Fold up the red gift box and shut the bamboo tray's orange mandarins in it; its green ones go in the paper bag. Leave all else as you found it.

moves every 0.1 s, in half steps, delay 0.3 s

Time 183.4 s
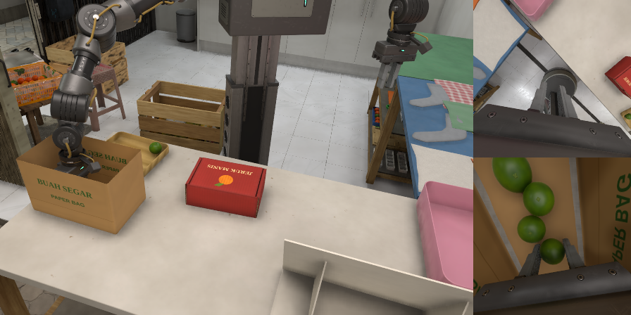C535 R390684451497599490472490405042e404573503 L611602503500600500404500471023e655505536

hold
hold
hold
hold
hold
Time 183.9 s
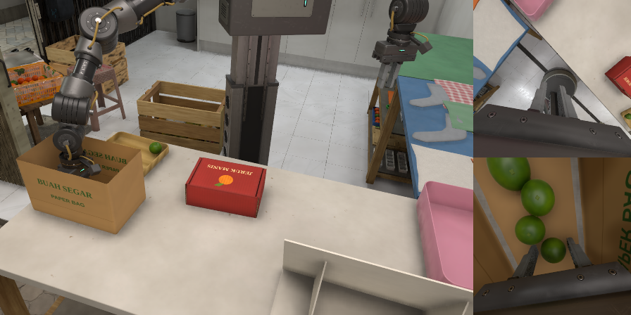C535 R390685451498599490472489405057e404574503 L611602503500600500404500471023e655505536

hold
R502476502
R501448506
R501418508
R503400512
R505392512502500500500
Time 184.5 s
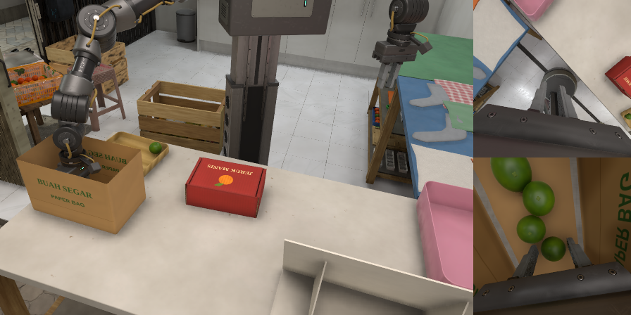C535 R390680451497599489472489405057e401570505 L611602503500600500404500471023e655505536

R505392512
R505390510
R505392514
R512396525500504498500
R519406538502510498500
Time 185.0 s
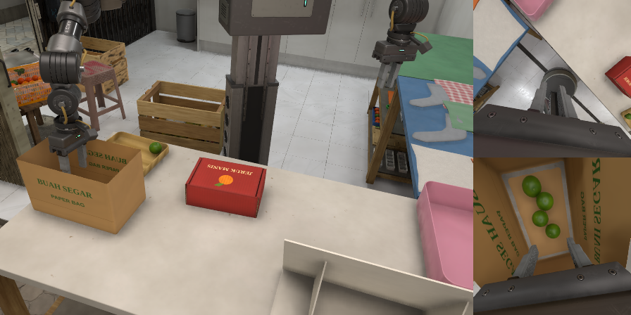C535 R391653454497599490472489405057e390553514 L611602503500600500404500471023e655505536

R531434557502522498500
R544464572504530496503
R553488587505536494500
R556502591505536494500
R556510597505536494500
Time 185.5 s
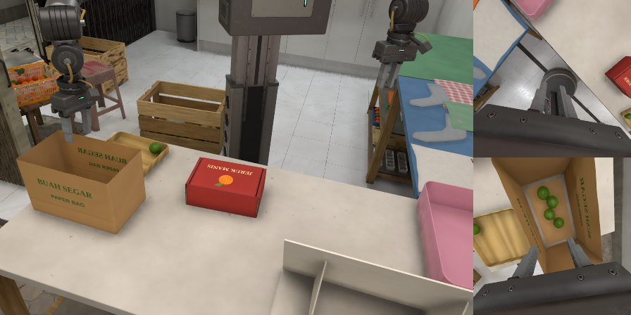C535 R397633466497600490459490409057e382545527 L611602503500600500404500471023e655505536

R556514595505536494500
R556522593504538496500
R556532589504538496500
R553548585505538494500
R549560581505536494500
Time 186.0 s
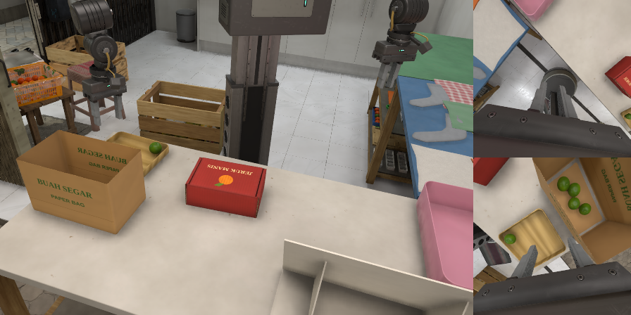C535 R411635490498600494432494427060e378543538 L611602503500600500404500471023e655505536

R544568574504534496500
R542572570504534498500
R540576568504536498500
R537576561504536496500
R528564549502528498500
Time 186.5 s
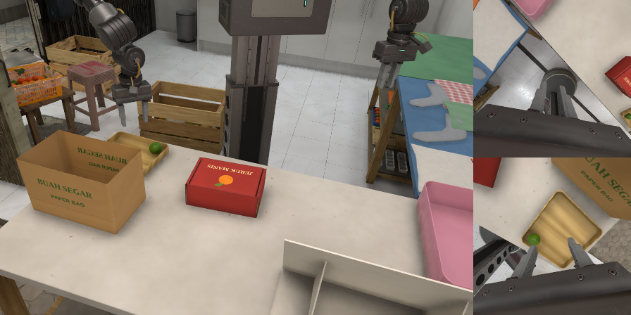C535 R423651510499600498412498453060e379546535 L611602503500600500404500471023e655505536

R519550534500520498500
R511526517500512498500
hold
R502500500500500500500
hold
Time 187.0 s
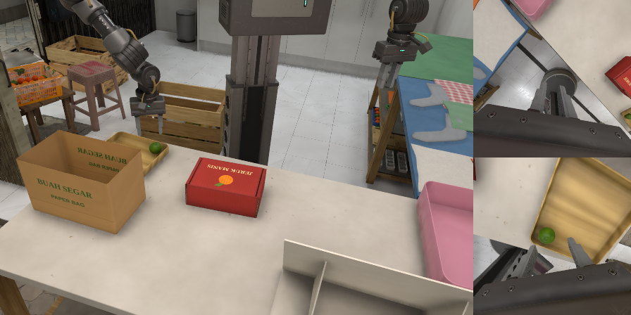C535 R429666521500600500404500474060e382554529 L611602503500600500404500471023e655505536

hold
R498528500e510510481
R498558500e517526469
R498562498
R500552502
